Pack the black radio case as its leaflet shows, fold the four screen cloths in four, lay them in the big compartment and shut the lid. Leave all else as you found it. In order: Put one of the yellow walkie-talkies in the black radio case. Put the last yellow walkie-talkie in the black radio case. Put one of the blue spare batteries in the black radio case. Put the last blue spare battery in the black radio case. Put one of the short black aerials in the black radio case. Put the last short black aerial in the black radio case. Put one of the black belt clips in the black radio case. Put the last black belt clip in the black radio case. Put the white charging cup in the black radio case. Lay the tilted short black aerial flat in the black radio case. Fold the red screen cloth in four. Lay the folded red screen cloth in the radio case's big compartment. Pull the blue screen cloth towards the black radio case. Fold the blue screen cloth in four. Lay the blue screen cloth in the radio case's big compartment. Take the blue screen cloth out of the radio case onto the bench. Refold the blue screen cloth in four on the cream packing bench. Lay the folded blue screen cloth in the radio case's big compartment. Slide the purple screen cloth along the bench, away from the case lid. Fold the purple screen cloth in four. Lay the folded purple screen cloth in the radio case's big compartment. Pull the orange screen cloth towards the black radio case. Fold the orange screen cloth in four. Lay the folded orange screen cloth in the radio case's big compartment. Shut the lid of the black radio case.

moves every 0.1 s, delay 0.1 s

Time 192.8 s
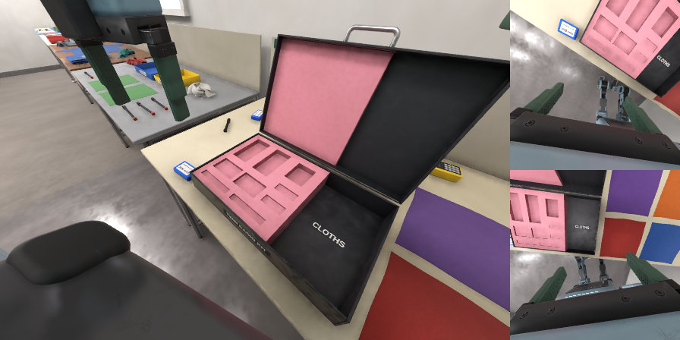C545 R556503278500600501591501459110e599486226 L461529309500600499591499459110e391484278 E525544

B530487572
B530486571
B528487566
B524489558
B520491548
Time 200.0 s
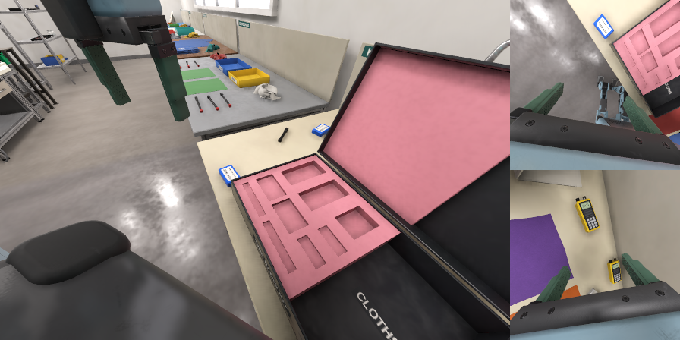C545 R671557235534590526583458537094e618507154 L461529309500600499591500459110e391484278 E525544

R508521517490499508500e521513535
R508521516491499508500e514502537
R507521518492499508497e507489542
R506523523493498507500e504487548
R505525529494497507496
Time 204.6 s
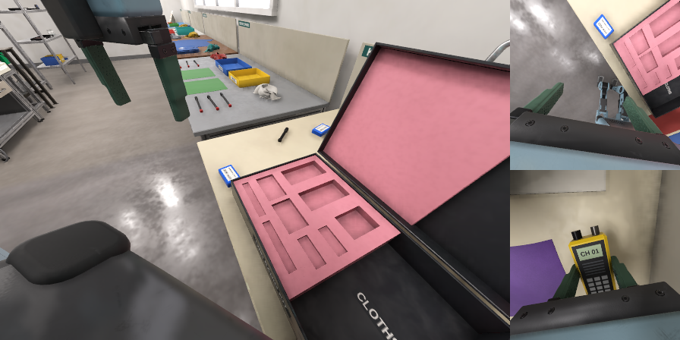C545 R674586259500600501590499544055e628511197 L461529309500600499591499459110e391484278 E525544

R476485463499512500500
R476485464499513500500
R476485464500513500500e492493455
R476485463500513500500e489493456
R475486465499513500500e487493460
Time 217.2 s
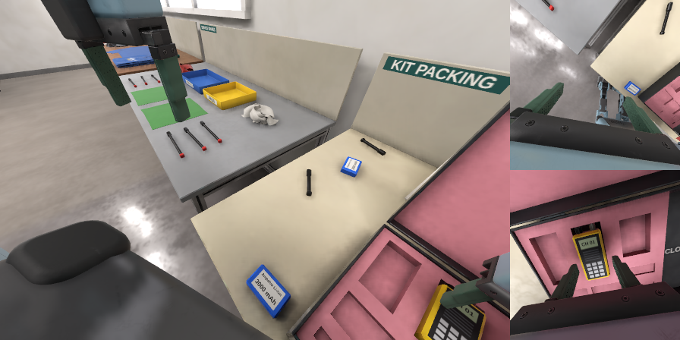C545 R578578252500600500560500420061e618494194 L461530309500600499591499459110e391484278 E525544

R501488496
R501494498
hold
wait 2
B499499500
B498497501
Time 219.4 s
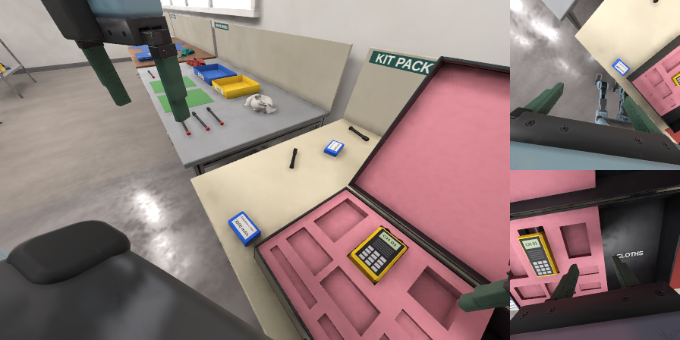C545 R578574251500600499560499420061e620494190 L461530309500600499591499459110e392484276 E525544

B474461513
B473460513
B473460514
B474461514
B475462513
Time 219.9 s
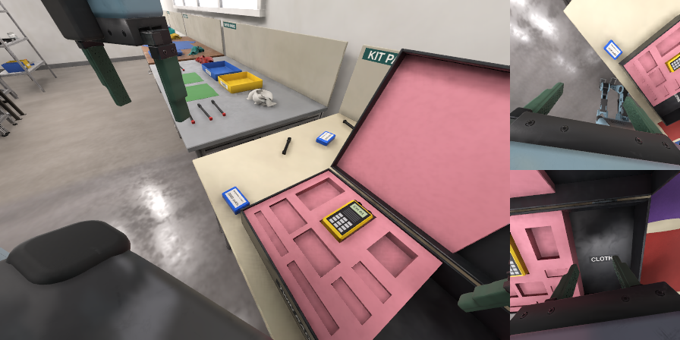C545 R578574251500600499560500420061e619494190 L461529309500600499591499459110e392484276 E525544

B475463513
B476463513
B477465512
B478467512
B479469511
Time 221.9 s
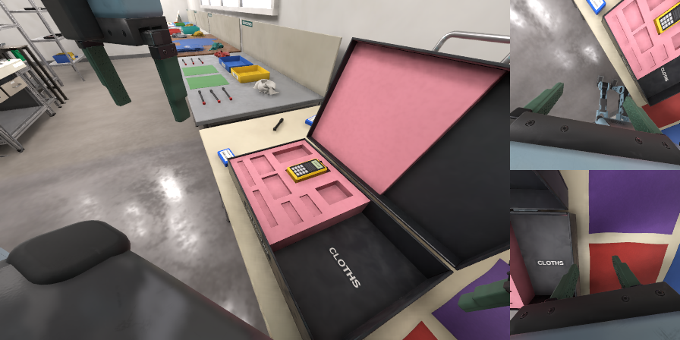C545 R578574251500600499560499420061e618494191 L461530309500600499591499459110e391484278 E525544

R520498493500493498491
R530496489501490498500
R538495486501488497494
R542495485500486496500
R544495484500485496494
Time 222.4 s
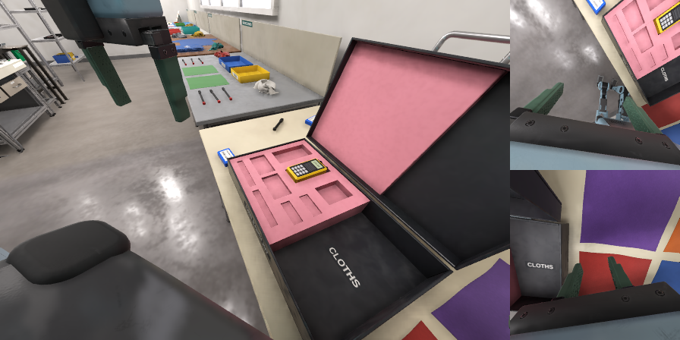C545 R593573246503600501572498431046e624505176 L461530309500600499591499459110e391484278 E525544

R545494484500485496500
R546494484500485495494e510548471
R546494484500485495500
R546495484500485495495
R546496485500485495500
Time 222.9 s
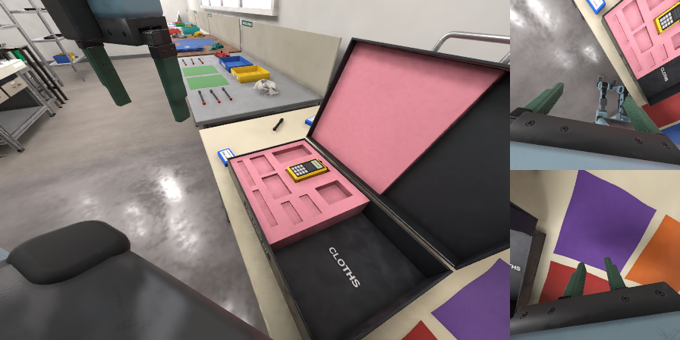C545 R616570237509600504589494455029e629532161 L461530309500600499591499459110e391484278 E525544

R546498486499486495494
R547501490499487494500
R548504494498487493495
R548505496498487493500
R548506497498487493494
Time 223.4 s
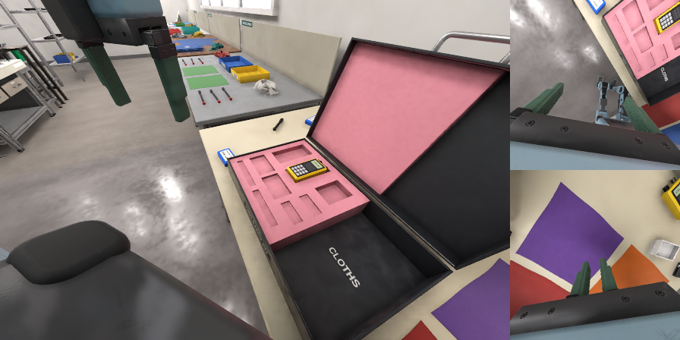C545 R641571232517598507597485480018e629551159 L461530309500600499591499459110e391484278 E525544

R549506498499487493500
R549506498499487493496
R549506498499487493500
R548506498498487493493
R548506498498488493500
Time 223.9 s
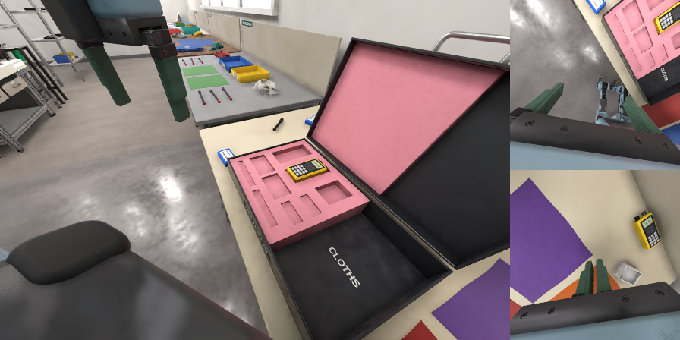C545 R667575231525596510597475504000e629552159 L461530309500600499591499459110e391484278 E525544

R549506498499488493500
R547509500499488494500
R546512502499490495500
R545515504499492495500e501453511
R544516505499493495500
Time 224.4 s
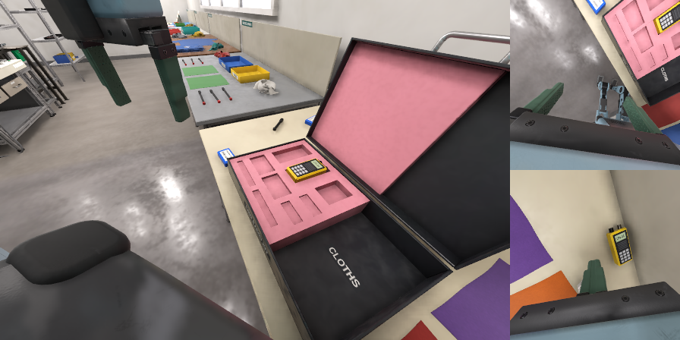C545 R692580230532594513591466524000e630535162 L461530309500600499591499459110e391484278 E525544

R541516506500494495500
R537514506500495496500
R528511505500496497500
R520507505500497497500
R511503503
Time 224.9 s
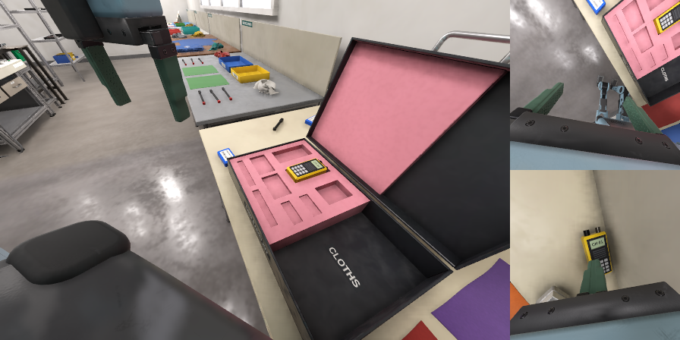C545 R710588232536592515586461532000e632526176 L461529309500600499591500459110e391484278 E525544

hold
hold
hold
R502503501501500499500
R505505501502500498500
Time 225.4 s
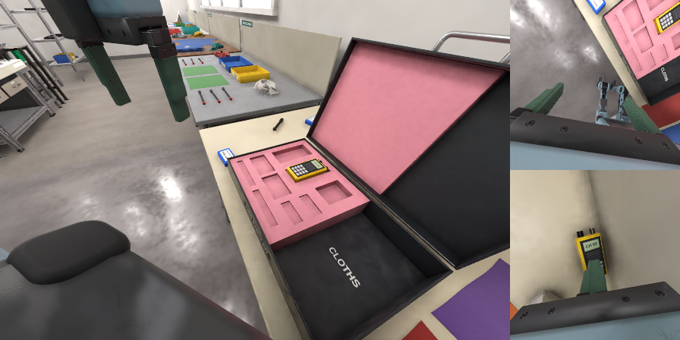C545 R713589233538591516585459533000e632527177 L461529309500600499591499459110e391484278 E525544

R507508501502501497500
R508509502502501496500
R509510502503501496500
R509509502503501496500
R507508502502501497500
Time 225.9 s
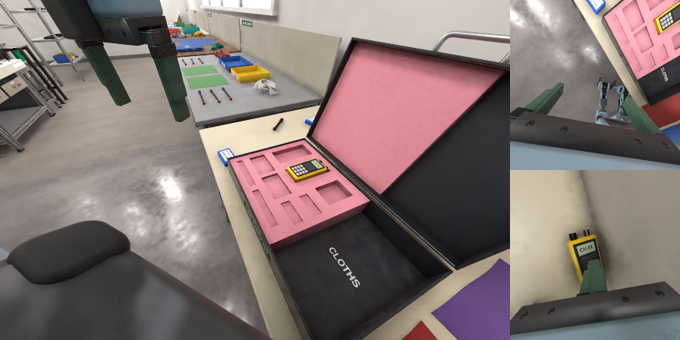C545 R717594233544588519583452529000e633529178 L461529309500600499591499459110e391484278 E525544

R504505502501501498500
R502502501
hold
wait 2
R500501500
R500502500
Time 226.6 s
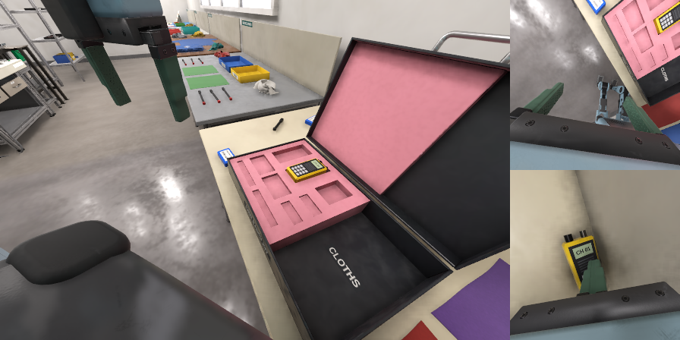C545 R718595234546587520582450528000e633529179 L461529309500600499591499459110e391484278 E525544

R500503500
R500503501
R500503501501500499500
R500503500
R500504499500500500500
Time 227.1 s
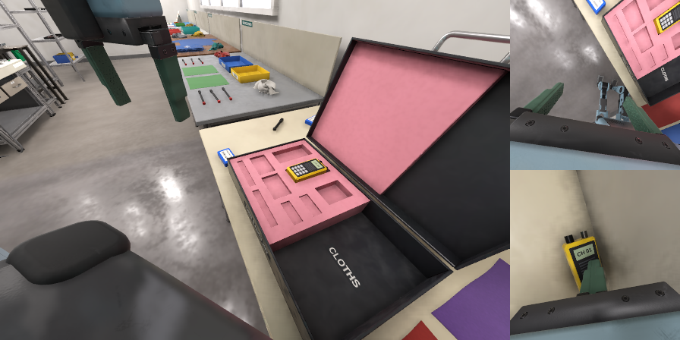C545 R718596234547586520582449528000e633530179 L461529309500600499591499459110e391484278 E525544

R500504500
R500500500500500500500
hold
hold
hold
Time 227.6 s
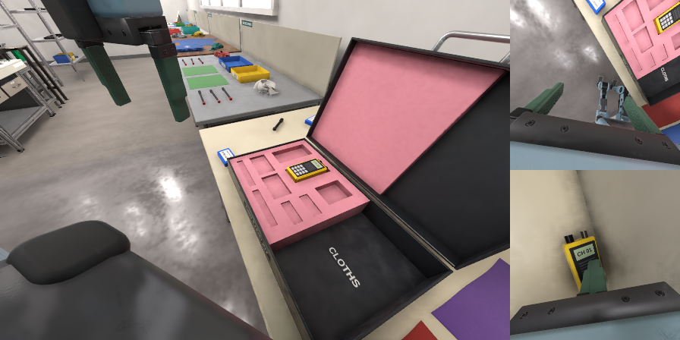C545 R718596234547586520582449528000e633530178 L461529309500600499591499459110e391484278 E525544

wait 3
R500502500
R500504500
R500505500
hold
hold
R499506499
R497505500
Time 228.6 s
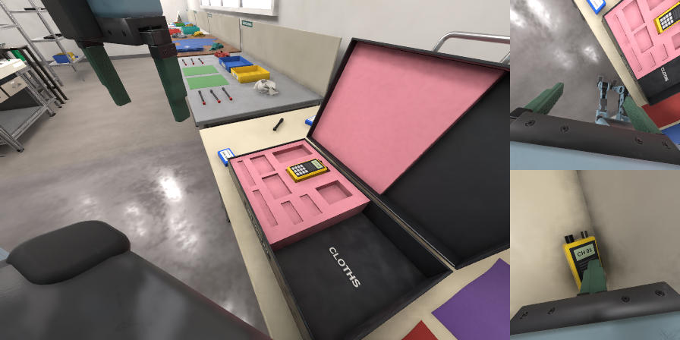C545 R718597234547586520581449528000e633530178 L461529309500600499591499459110e392484278 E525544

R494505500
R491505501
R489505501
R487505501
R485505501
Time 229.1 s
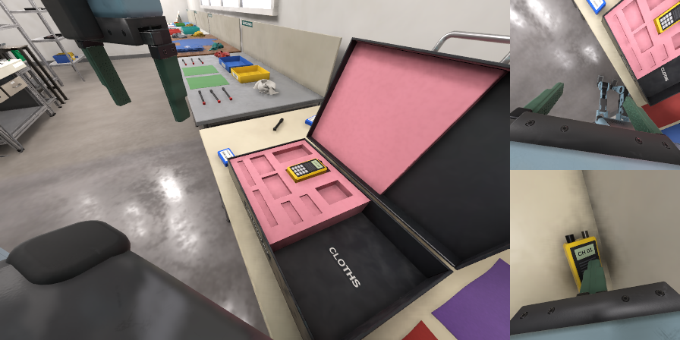C545 R714597235547586521581448528000e632530174 L461529309500600499591499459110e392484278 E525544

R485505501
R486504501
R486505501
R486505501
R485505501
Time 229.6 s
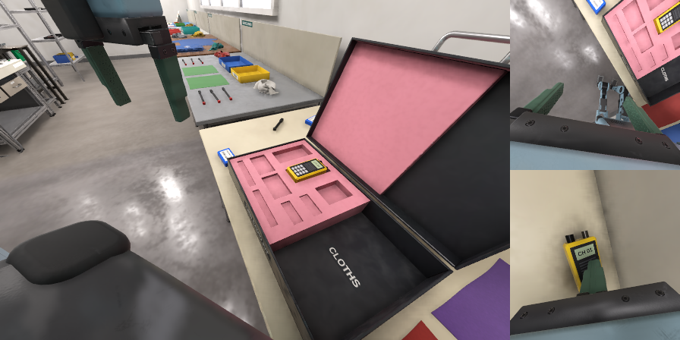C545 R707597236547586520581449528000e632531169 L461529309500600499591499459110e392484278 E525544

R485505501
R485505501
R486504501
R487505501
R488505501
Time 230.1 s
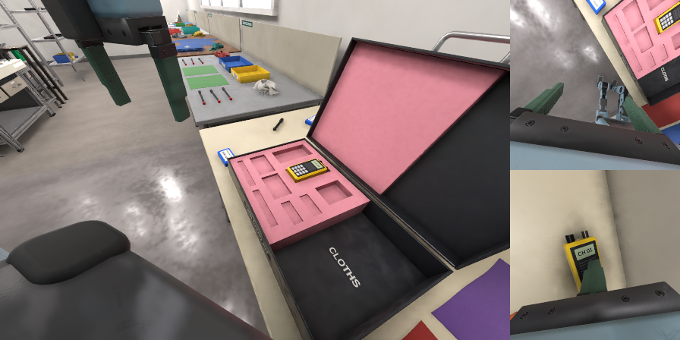C545 R699597237547586521581449528000e631536164 L461529309500600499591499459110e392484278 E525544

R490505500
R493505500
R495505500
hold
hold
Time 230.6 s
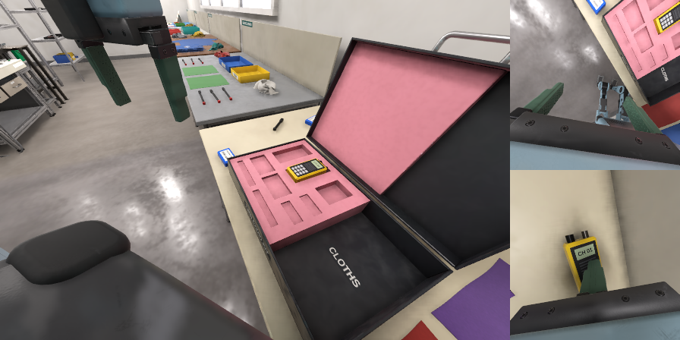C545 R696597238547586520581449528000e630539162 L461529309500600499591499459110e392484278 E525544

R499500499499500502510
R499498498498501505522
R499496497497501507500
R498495498497501509518
R499493499497501509500
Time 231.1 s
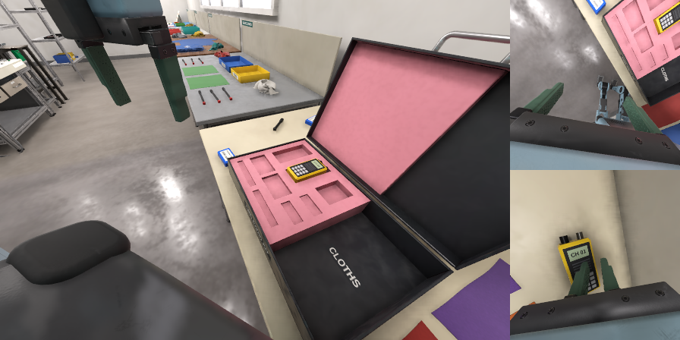C545 R696595237539591517586458528035e631532165 L461529309500600499591499459110e391484278 E525544

R499495499496501510513
R499497498495501510500
R499500498496501510513
R499501498496501510500
R499501498496500510513
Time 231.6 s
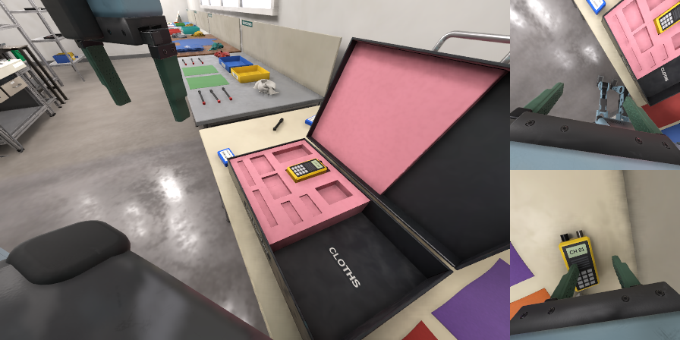C545 R695594236523597510592475529061e631526174 L461529309500600499591499459110e391484278 E525544

R499501498495500511500
R499503498495501511500
R498506498496501509500
R498508498497500508500
R499507499497500507500
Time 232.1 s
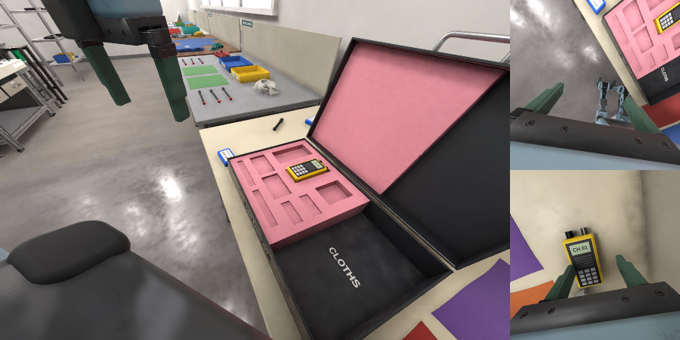C545 R694596235503600502595496530074e633525188 L461529309500600499591500459110e391484278 E525544

R499505500498500505503
R499503500499500502500
hold
hold
hold
hold
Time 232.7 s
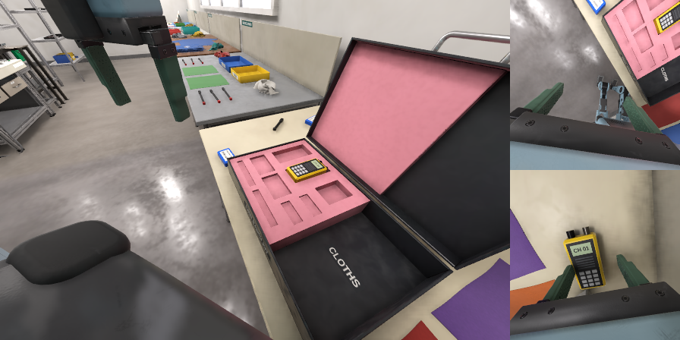C545 R694597235499600500595501530077e633527192 L461529309500600499591499459110e391484278 E525544

hold
R498500499
R495499498500501500500
R493499497500501499500
R492499497500501499500
R494503498
R496507499500500500495
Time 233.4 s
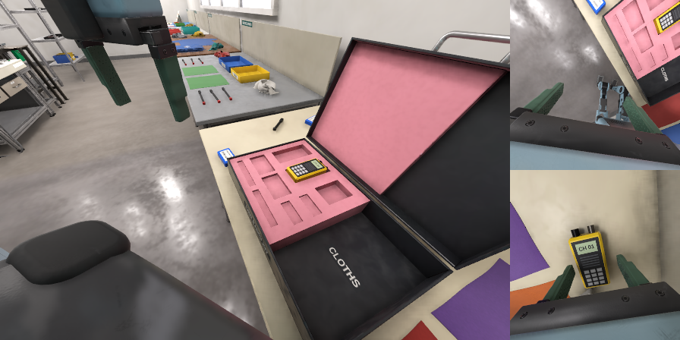C545 R691597233500600500596500528077e633526186 L461529309500600499591499459110e391484278 E525544

R498510500
R500509500500500500495
R500508500
R500505500
R500503500
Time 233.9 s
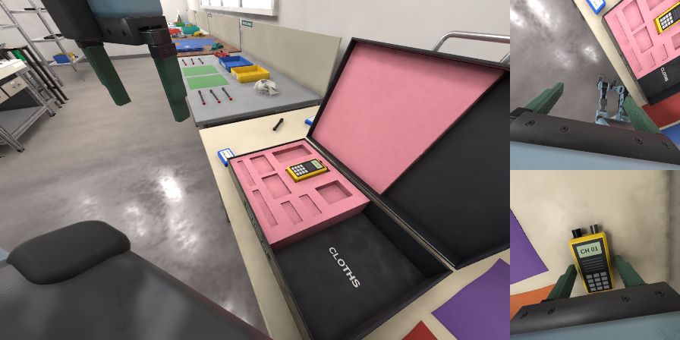C545 R690601233500600500596500529070e633527186 L461529309500600499591499459110e391484278 E525544

hold
hold
hold
R500500500500500500460
R500500500500500500460
R500500500500500500460
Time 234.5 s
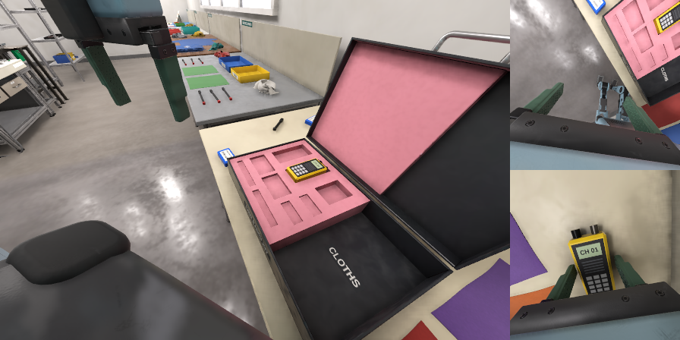C545 R690602233500600500596500529057e633527187 L461529309500600499591499459110e391484278 E525544

R500500500500500500490
R500500500500500500490
R500500500500500500490
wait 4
R499493500
R498485500
R496476501
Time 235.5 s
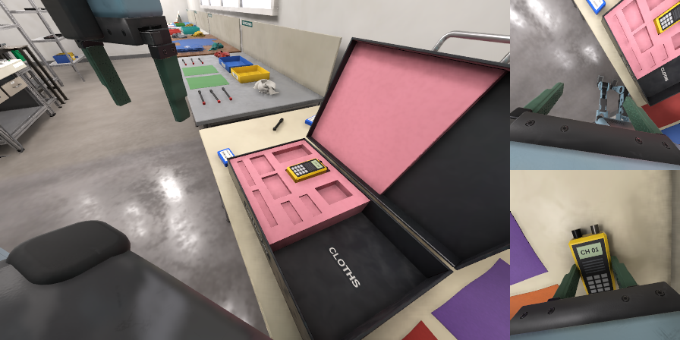C545 R690600233500600500596500529055e632526185 L461529309500600499591500459110e391484278 E525544

R493470501
R491468501
R491470501
R493477501
R495484501
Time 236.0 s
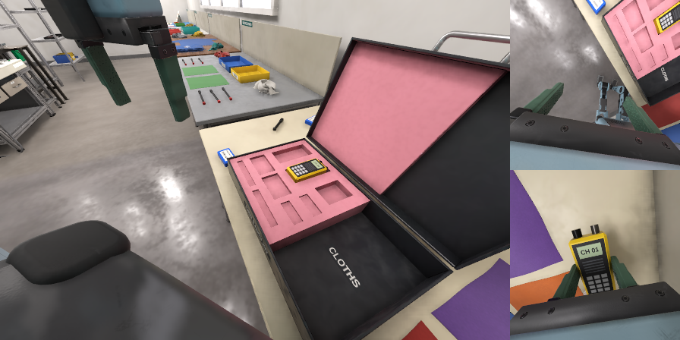C545 R686585234500600500596500529055e631521181 L461529309500600499591499459110e391484278 E525544

R497492500
hold
hold
hold
hold
R499499500500501499500
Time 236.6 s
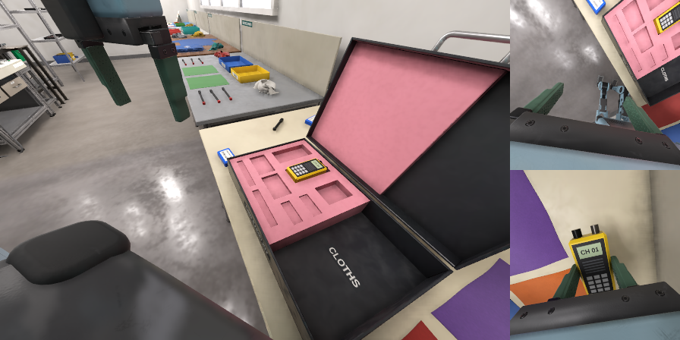C545 R685582234500600500596500529055e631520180 L461529309500600499591499459110e391484278 E525544

R499499499
R498498497500502500500
R497498496500503501500e499497497
R497497496500503500500e498496495
R496497496500503500500e498497494
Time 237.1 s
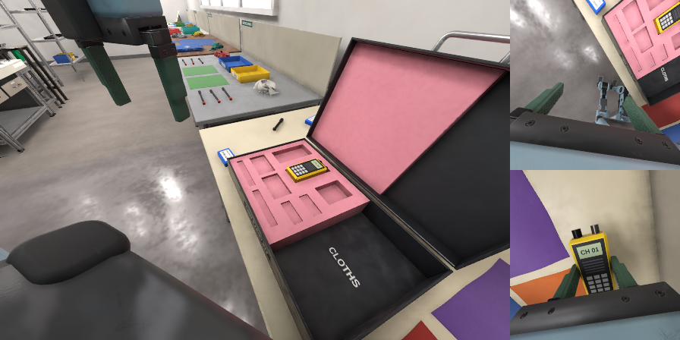C545 R684582232500600500597500525055e630519178 L461529309500600499591499459110e391484278 E525544

R495497495500504500500e498499491
R495497494500505500500e498498491
R494497493500506500500
R492497493500506500500
R492498493500507500500
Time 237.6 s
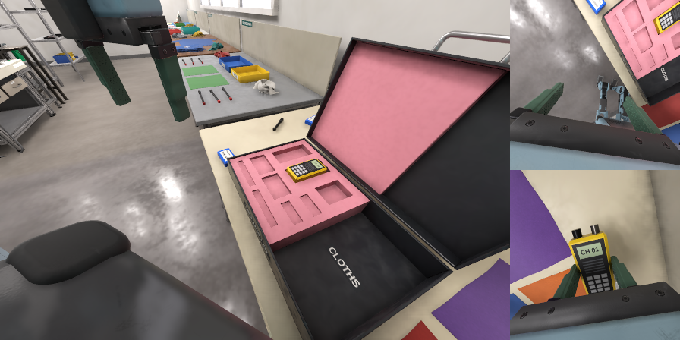C545 R681581229500600500599500516055e629519172 L461529309500600499591499459110e391484278 E525544

R491498493500507501500e497499489
R490499493500507501500e496498488
R489498493500507500500e497501487
R487500493500507500500e497503486
R486500494500507500500
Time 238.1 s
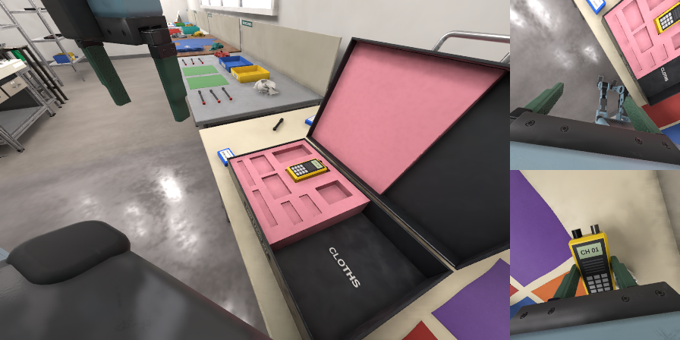C545 R675580226499600500600501502055e628520165 L461529309500600499591499459110e391484278 E525544

R485501496500508500500
R484501497500508500500
R481502497500508501500
R477503498500509501500
R471504501500510500500e496502488
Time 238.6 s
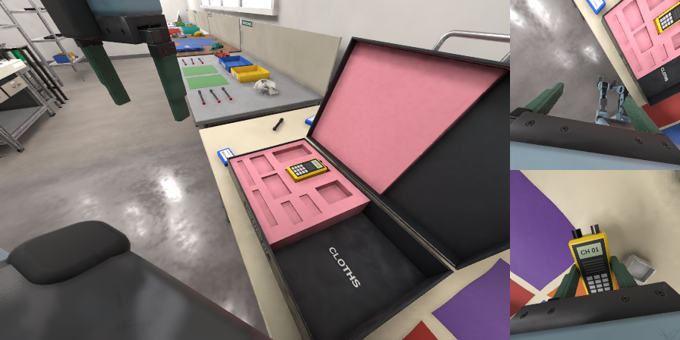C545 R665582224499600500599501486055e626521158 L461529309500600499591499459110e391484278 E525544

R466504505500510500500e498509488
R465503507500509500500e500516490
R468502508500508501500e502520494
R471501509500506501500e504523498
R474499509500504500500e504522499
